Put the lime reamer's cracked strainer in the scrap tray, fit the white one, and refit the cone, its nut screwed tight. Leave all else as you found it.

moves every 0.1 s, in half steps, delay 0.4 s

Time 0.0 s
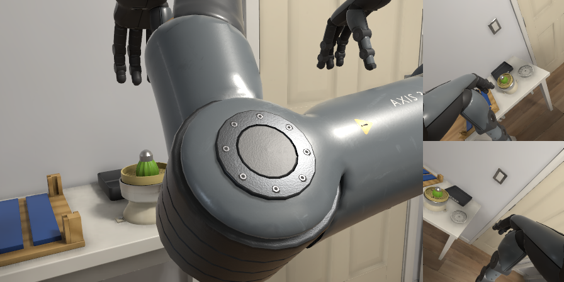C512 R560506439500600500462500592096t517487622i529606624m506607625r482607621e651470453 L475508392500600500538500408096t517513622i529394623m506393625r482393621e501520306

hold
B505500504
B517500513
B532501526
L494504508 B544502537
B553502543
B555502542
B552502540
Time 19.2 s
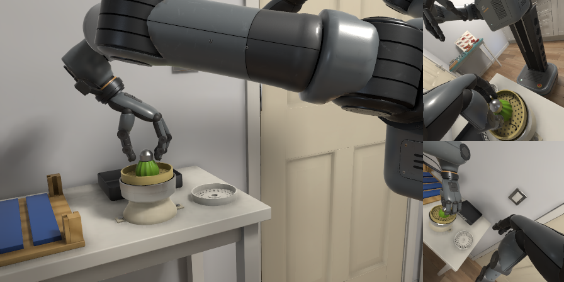C512 R525506458500600500444500583096t517487622i529606623m506607625r482607621e611470490 L460551454501600502400500506036t517480624i526427625m506428625r485427621e476492383

L497500497498446504500t505461480i498524490m500511495
L497498497497404501500t506466483i498523491m500508497
L500496496498386499500t507466484i498526491m500509498r500503500e487480413
L501496494500384500500t509464481i498529489m500510497
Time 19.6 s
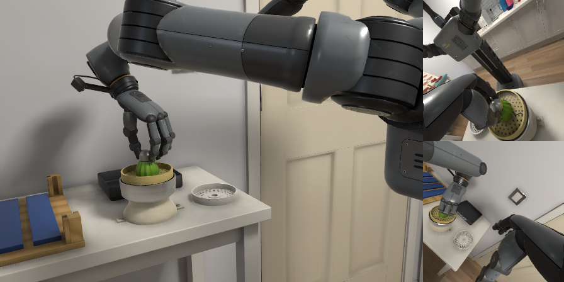C512 R525506458500600500444500583096t517487622i529606623m506607625r482607621e611470490 L460552454500600501410500544018t515469622i525432624m506435622r486435621e478493392

L502496495499382502500t510462479i497530488m500511497
L502496496500384500500t511459478i497532487m500513496
L502496496500384500500m500512496r500503500e521470393
L503496497500390500500t511461479i497530488m500510496
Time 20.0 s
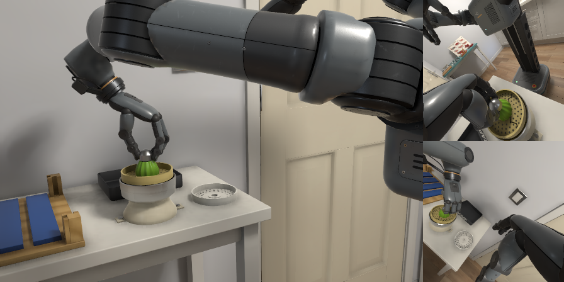C512 R525506458500600500443500582096t517487622i529606623m506607625r482607621e611470490 L459552454500600500404500473016t513467622i525432624m506436623r486437621e475490375

L503498497500404500500t510464482i498527490m500509497
L505498498500416500500t509469486i498524491m500507497
L506498501499422502500t508473489i498522493m500506498
L505498502499426502500t507477491i498520494m500505498
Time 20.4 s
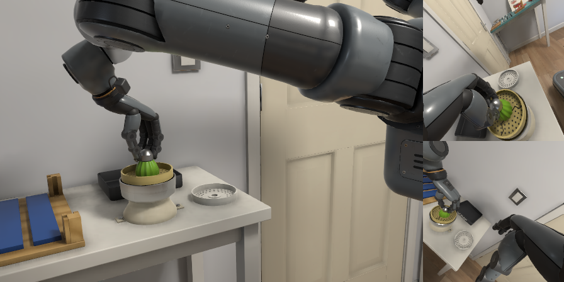C512 R525506458500600500443500582096t517487622i529606623m506607625r482607621e611470490 L459551453500600499456499410015t514467622i525432625m506438623r486440621e478485353

L507498503502426501500t507478492i498518494m500504499
L507498503502424501500t506480493i498517495m500503499
L507498503500416500500i498518494m500502499
L506498505499410502500t505478492i498519494
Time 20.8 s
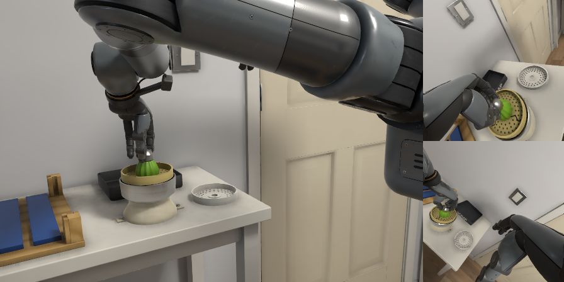C512 R525506457500600500443500582096t517487622i529606623m506607625r482607621e611470490 L459551452500600499515499401017t516468623i525432625m506438623r486440621e482485343

L506498505499402502500t505476491i498520494m500503499e484492554
L506498507499392502500t506473490i498521493m500504499
L503498508499386502500t506473489
R500500504 L503498508499386502500t506473490
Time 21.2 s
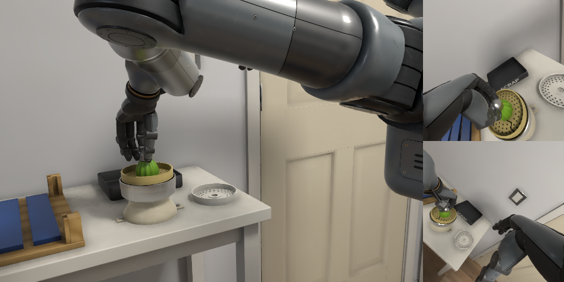C512 R525506457500600500443500582096t517487622i529606623m506607625r482607621e611470490 L459551452501600500576499435017t517469623i525433625m506439623r486440621e481486344

L500498509499384502500t507474490i498519493e494490614
L498498508499384502500t506477492i498517494m500503498e502492611
L497498507497384501500t503489497i499508498m500501499e509498605
R497502501 L497498507497386501500t501500500i500499500m500499500e522482600
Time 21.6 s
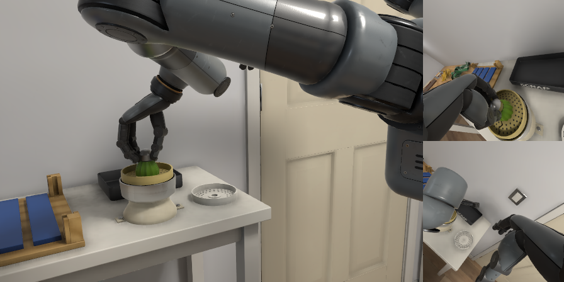C512 R525506457500600500443500582096t517487622i529606623m506607625r482607621e611470490 L460551452501600500600499503017t516469623i525433625m506439623r486440621e477484363

L497498507499414502500t501501500i500499500r500499500e528468574
L496498505499456502500t501501500i500499500m500499500r500498500e519476540
L497498503499484502500t501502500i500499500m500499500r500497500
Lt500503500i500497500m500498500r500495500
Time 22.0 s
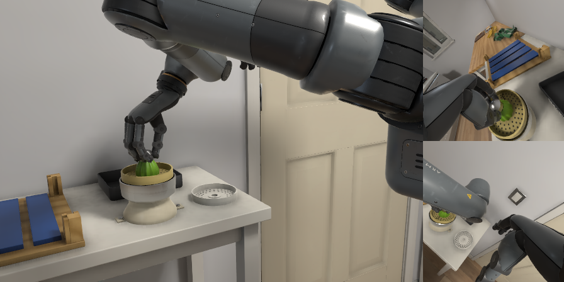C512 R525506458500600500444500583096t517487622i529606623m506607625r482607621e611470490 L461551453501600500563499577019t515470623i525432625m506438623r486440621e479482385

Lt501509500i501493499m500491500r499488500
L497498501t501507500m500490500
Li500498500m500491500
Li500501500m500498500
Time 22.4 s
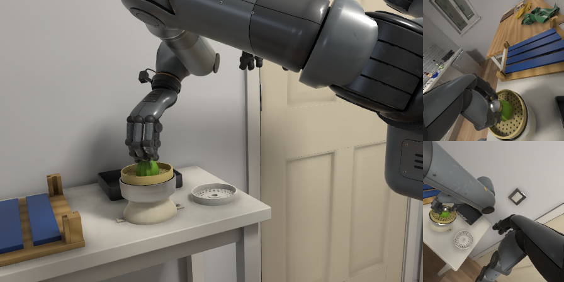C512 R525506458500600500444500583096t517487622i529606623m506607625r482607621e611470490 L461551454501600500546500589025t516473623i526430625m506435624r486437621e482479390

L500500500500514500500i500502500e504488495
L498500499500556500500e503474470
L498500499502596501500i500501500
L502500496503612499500
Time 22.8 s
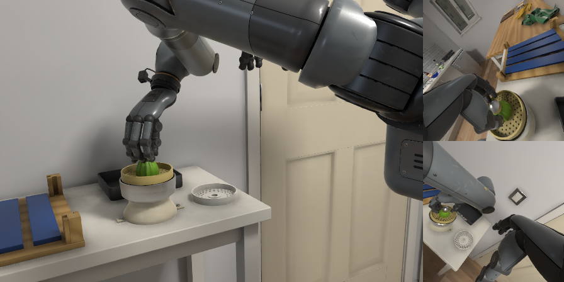C512 R525506458500600500443500583096t517487622i529606623m506607625r482607621e611470490 L460551454500600500547500588038t517480623i526425625m506425624r485427621e482479390

L502500495501616498500
L500500496502614501500
L501502498502614501500
L501500498503616499500
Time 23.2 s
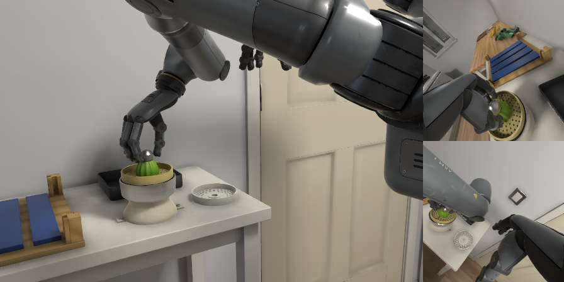C512 R525506458500600500443500583096t517487622i529606623m506607625r482607621e611470490 L460551454500600500588500547038t517480623i526426624m506426624r485427621e480475378

L499498497503612499500
L499498497503606499500
L498500499503598499500
L496498500503586499500
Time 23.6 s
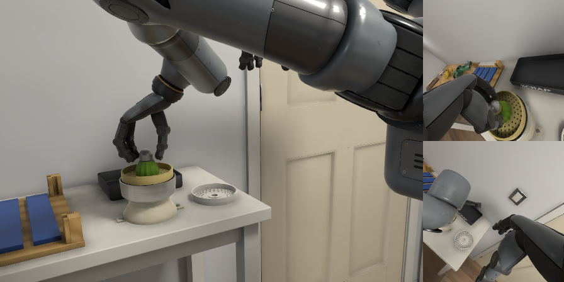C512 R525506458500600500443500582096t517487622i529606623m506607625r482607621e611470490 L460551453501600499593499463038t517480623i526427625m506426624r485427621e480480355

L496498500503578499500e506494492
L496500500502572501500
L497500501502570501500
L498500499500572500500
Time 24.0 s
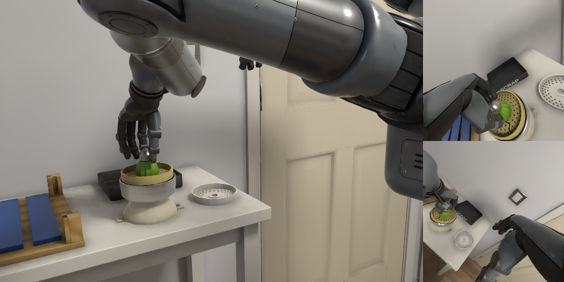C512 R525506458500600500443500582096t517487622i529606623m506607625r482607621e611470490 L460551453501600499537499407038t517480623i526427625m506426624r485427621e482483343

L500498500500572500500e484508535
L501498503500580500500e477524545
L499502502500598500500
L501502503500612500500
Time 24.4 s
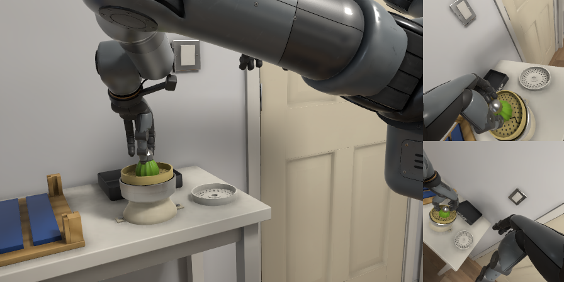C512 R525506458500600500443500583096t517487622i529606623m506607625r482607621e611470490 L459551453500600500485500401038t517480623i526427625m506426624r485427621e481481347

L501500503500616500500
L501500503500616500500
L501500503498614499500e501522613
L502502501497616501500t500496500i500504500m500504500r500504500
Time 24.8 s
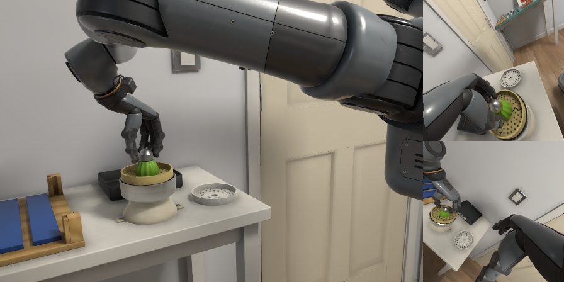C512 R525506457500600500443500582096t517487622i529606623m506607625r482607621e611470490 L459551453499600500422500438038t517480623i526427625m506426624r485427621e476486360

L502500501499616502500t500490500i499510500m500510500r501510500
L502500501497596501500t500489500i499511500m500511500r501510500e518510567
L500500500497556503500t501492499i500504499m500501500r500503500
L496500498498502504500t502479492i499512495m500501498
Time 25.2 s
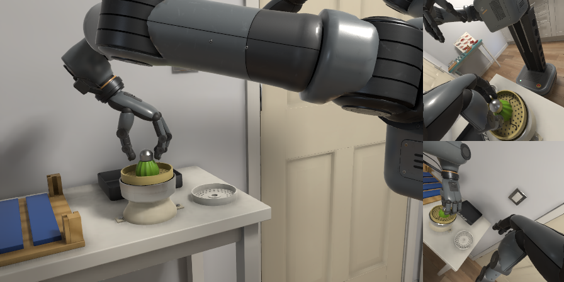C512 R525506458500600500444500583096t517487622i529606623m506607625r482607621e611470490 L459551454501600501400501508036t517480623i526427625m506427624r485428621e476492383

L497500497498440504500t505463482i498522491m500506496
L497498497497400501500t506460479i498526490m500509496e486486434
L500496496498386499500t508460478i498529488m500511496r500501500
L502496496500384500500t509460479i497531488m500512496r500504500
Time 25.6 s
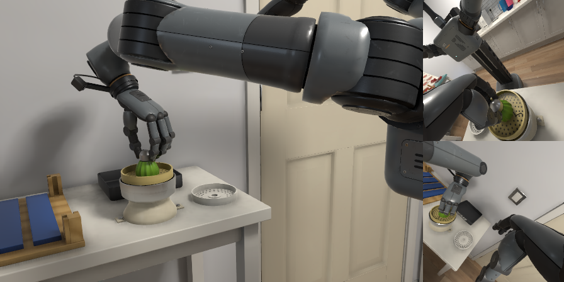C512 R525506458500600500444500583096t517487622i529606623m506607625r482607621e611470490 L460551454501600501412500548022t517471623i525432625m506434624r486435621e478494392

L503496497500384500500e502474386
L503496499500384500500
R501500503 L502496501499386502500
L502498501499394502500t511461480i498528489
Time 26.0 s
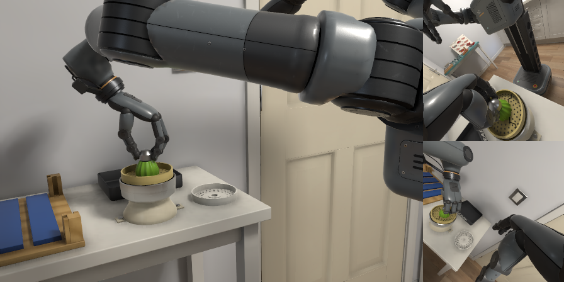C512 R525506457500600500443500582096t517487622i529606623m506607625r482607621e611470490 L459552453500600499404500471018t514468622i525432624m506435623r486435621e475491374

L502498501502406501500t510463481m500511496
L501498503502418501500t510464482i498527490
L501498503500424500500t509465483i498526490m500509497
L500498500500424500500i498525490
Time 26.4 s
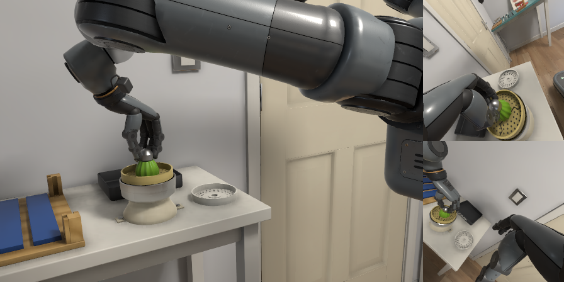C512 R525506458500600500443500582096t517487622i529606623m506607625r482607621e611470490 L459551452500600499466499406018t514468622i525432625m506435623r486438621e478486352

L501498503500422500500t508466484
L501498503500420500500t508467485i498525491m500508497
L501498503500414500500t508467485i498524491e495496515
L500498504499408502500t508468485
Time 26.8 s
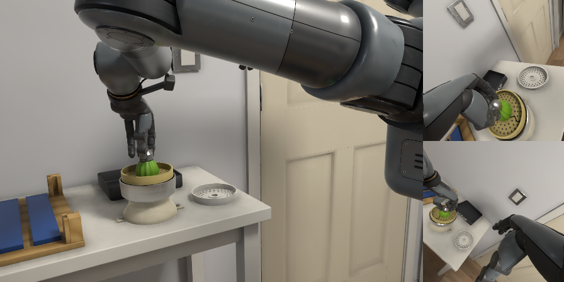C512 R525506458500600500443500583096t517487622i529606623m506607625r482607621e611470490 L459551452500600499524499403018t515469622i525432625m506436623r486438621e482485343

L500498504497400501500
L500498504497388501500
L498498505497384501500e479490603
L498498505497384501500
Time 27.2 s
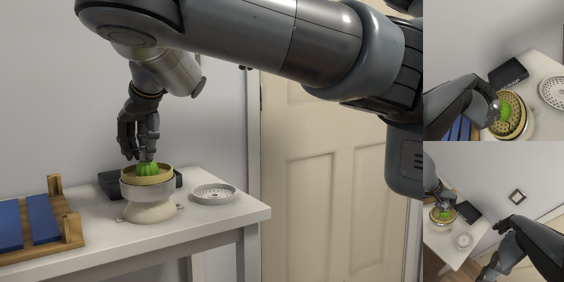C512 R525506458500600500443500582096t517487622i529606623m506607625r482607621e611470490 L460551452501600500578500437018t516469622i525433625m506436623r486438621e481485345

L498498505497384501500
L495498506497382501500t506473489i498519493m500506497e504496612
L495498506496384500500t502489497i499507498m500503499e513492605
L496498505496390498500t500501500i500499500m500499500e525476595
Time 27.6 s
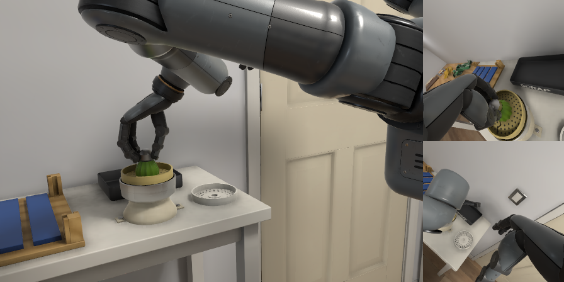C512 R525506458500600500444500583096t517487622i529606623m506607625r482607621e611470490 L461551453501600501598499517018t517469622i525433625m506436623r486438621e477484364

L498498505496422498500i500498500r500498500e526472567
L498498504498460499500t501501500i500498500m500499500r500497500
L500498500t501502500i500498500m500499500r500497500e507492514
Lt501506500i500495500m500496500r499494500
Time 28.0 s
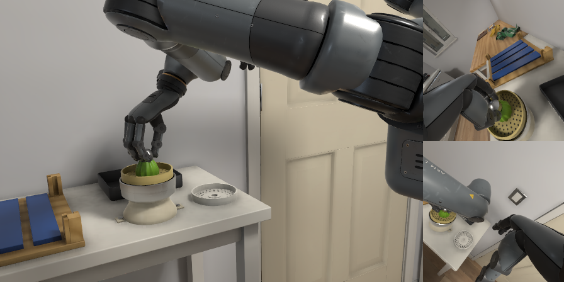C512 R525506458500600500444500583096t517487622i529606623m506607625r482607621e611470490 L460551454500600501561499579020t516471623i525433625m506435623r486438621e479481386

L500500500498500499500t501510500i501495500m500492500r499491500
L502500501t500507500i500497500
R500500500 L502500501500504500500t500503501m500498501
L502498496500542500500e504476478
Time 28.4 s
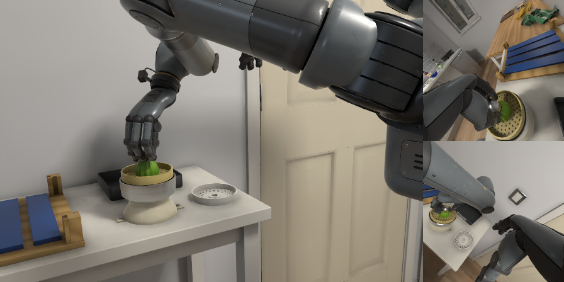C512 R525506458500600500443500582096t517487622i529606623m506607625r482607621e611470490 L460551454500600501546499589027t517474623i526429625m506431624r486434621e481479390

L503498493500588500500
L503498493501610498500
L502500495501614498500
L499500497502614501500
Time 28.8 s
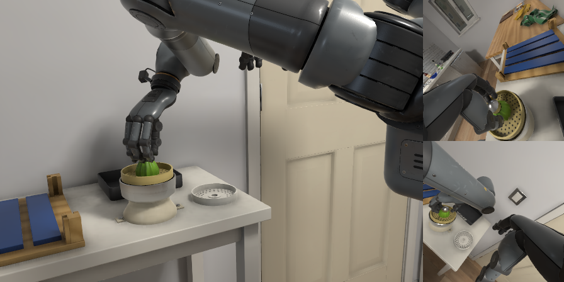C512 R525506458500600500444500583096t517487622i529606623m506607625r482607621e611470490 L460551454500600500557500582038t517480623i526426625m506426625r485426621e482477388

L499502497502614501500
L499500497503614499500
L499500497503614499500e515520399
L496498498503608499500
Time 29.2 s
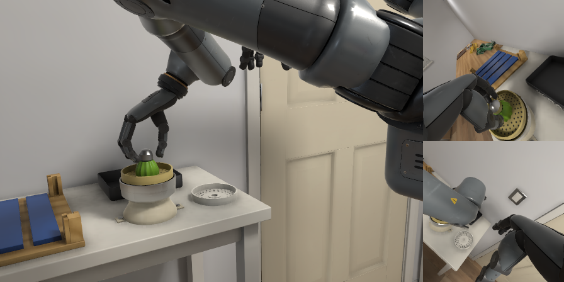C512 R525506458500600500443500582096t517487622i529606623m506607625r482607621e611470490 L460551453500600500600500501037t517480624i526426625m506427625r485426621e479477368

L496498500503600499500
L496500500503590499500
L496500500503580499500
L496500500500574500500
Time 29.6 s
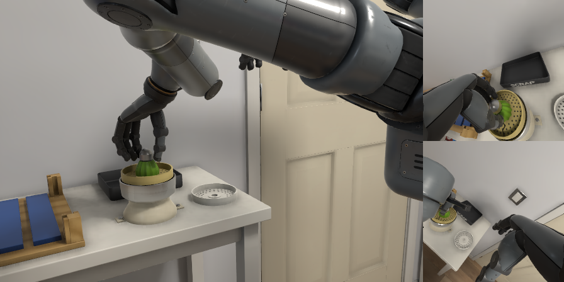C512 R525506457500600500443500582096t517487622i529606623m506607625r482607621e611470490 L460551453500600499575499433037t517480624i526426625m506427625r485426621e481482347

L496500500500570500500
L497498501502572501500
L497498501500574500500
L499500502500580500500e480512548
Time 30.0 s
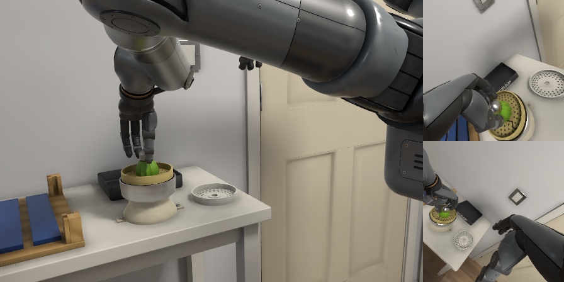C512 R525506458500600500443500582096t517487622i529606623m506607625r482607621e611470490 L459551452500600499522499402037t517480624i526426625m506427625r485426621e482482343

L501500503500592500500
L501502503500604500500
L501500503501612498500
L501502503498616499500
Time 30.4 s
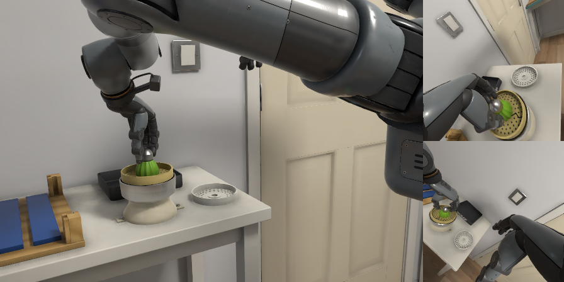C512 R525506458500600500443500582096t517487622i529606623m506607625r482607621e611470490 L459551453499600500458500409037t517480624i526426625m506427625r485426621e480483351

L501502503498616499500e498524616
L502502501499616502500t500496500i500503500m500504500r500503500
L502500501499614502500t500490500i499509500m500509500r501508500
L503502499497606501500t500497500i500504500m500502500r501506500e517514578
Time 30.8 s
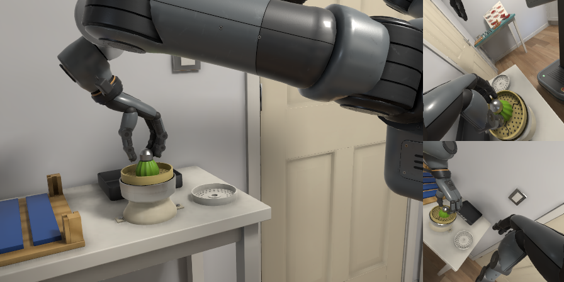C512 R525506458500600500443500583096t517487622i529606623m506607625r482607621e611470490 L459551454500600501405500470037t517480624i526426625m506427625r485426621e475488370

L501500498497570503500t501485496i499508498m500504498r501506500
L499498497497520503500t503471489i499515495m500507497
L497500497497458501500t506458479i498525491m500513495
R499500497 L497500497499410502500t506459478i498526490m500511496e487488441
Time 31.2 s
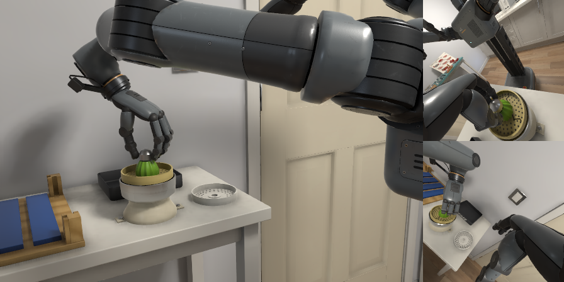C512 R525506458500600500444500583096t517487622i529606623m506607625r482607621e611470490 L460551454501600501412501547026t517474624i526431625m506432625r486433621e478492390

L500498496499388502500t508459478i498528489m500511496r500502500
L500496496499384502500i498529489m500512496r500503500
L502496496498384499500m500513495e500472390
L502498496500384500500t512460478i498528489
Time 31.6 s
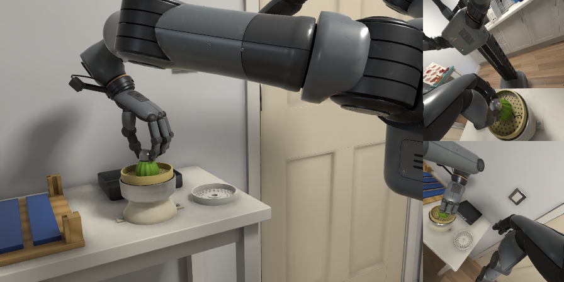C512 R525506458500600500443500582096t517487622i529606623m506607625r482607621e611470490 L459551454500600500400500510016t514467622i525432624m506436623r486436621e477491387

L503498499500382500500t511463480i498526489m500512495
L503498499500388500500t511466483i498524491m500510496
R502500501 L503498499500404500500t510467485i498522492m500509497
L504498500499416502500t509469486m500508497
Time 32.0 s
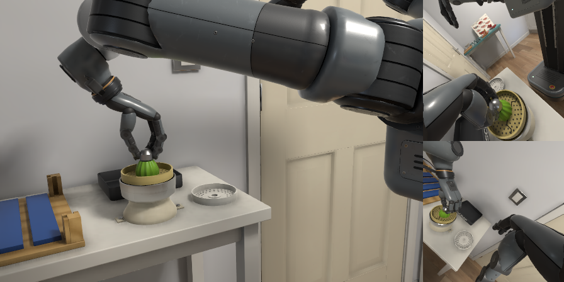C512 R525506458500600500443500582096t517487622i529606623m506607625r482607621e611470490 L459551453500600499429499430016t514467622i525433624m506436623r486438621e476487364

L504498500499422502500t508470486i498521492
L505498502500424500500t507471487i498521493
L505498502502426501500i498520493m500506497
L505498502501426503500
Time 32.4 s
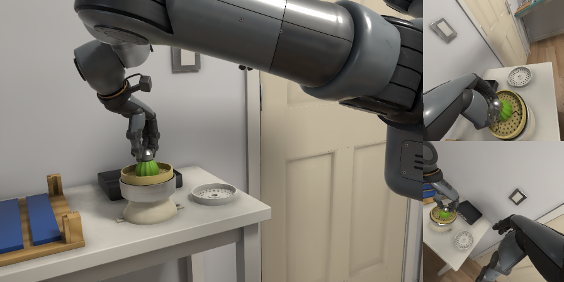C512 R525506458500600500443500582096t517487622i529606623m506607625r482607621e611470490 L459551453500600499484499401017t516468622i525432624m506437623r486438621e480484347

L506498505499420502500m500506498e498496510
L506498505499412502500t508469486i498521492m500507497e491492529
L505498504499404502500t508468485i498522492m500508497
L504498506499394502500
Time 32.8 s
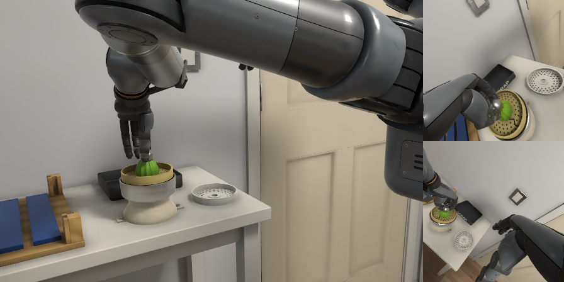C512 R525506457500600500443500582096t517487622i529606623m506607625r482607621e611470490 L459551452501600500539500408017t516468622i525432624m506437623r486438621e482485342

L503498508497386501500t508467485
L501498507497384501500e486484612
L499498506497384501500
L499498506497384501500
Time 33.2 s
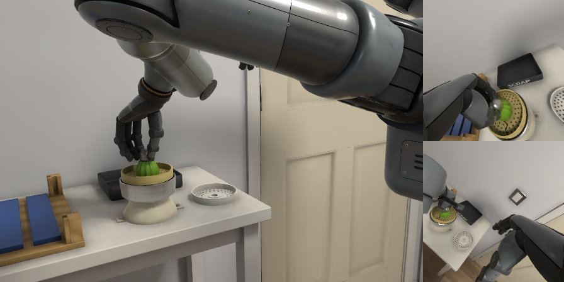C512 R525506457500600500443500582096t517487622i529606623m506607625r482607621e611470490 L460551452501600500594499466017t516468622i525433624m506437623r486438621e479484351

L497498507497384501500t504483494i499511497m500504499e507498604
L497498507497386501500t500500499i500501500m500501500e518488601
L498498505497408501500t500501500i500499500m500499500r500499500e525478580
L498498504497446501500t501501500i500498500m500498500r500498500e520480547
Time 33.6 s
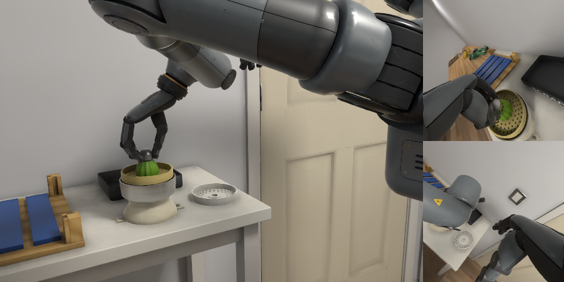C512 R525506458500600500444500583096t517487622i529606623m506607625r482607621e611470490 L461551453501600501586499550017t516468622i525433624m506437623r486438621e477482374

L499498502497478501500t501501500i500498500m500498500r500497500
Lt501501500i500497500m500498500r500496500
L498498499t501510500i501493500m500493500r499490500
Lt502511501i500495500m500492500
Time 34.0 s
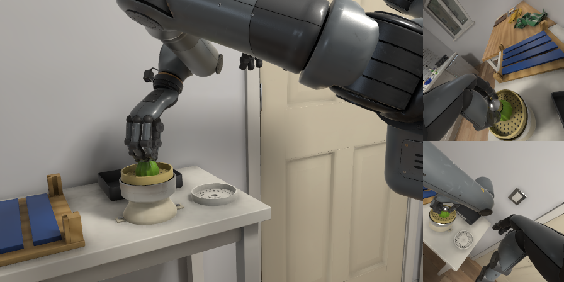C512 R525506458500600500444500583096t517487622i529606623m506607625r482607621e611470490 L461551454500600500547500588023t515471623i526430625m506434624r486437621e481478389

Lt501508501i500498500m500495501
L500500500500526500500t500502501i500502500e505480489
L499500497502570501500t500499500e503468460
L500500496503598499500
